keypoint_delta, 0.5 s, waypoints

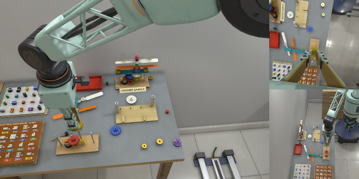R -214 681 407, 0 100 0, 9 0 -100, 17. Base. Camera 879, 0 78 63, 100 -1 0

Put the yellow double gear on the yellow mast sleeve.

R501585500500501483497501516 B500500500
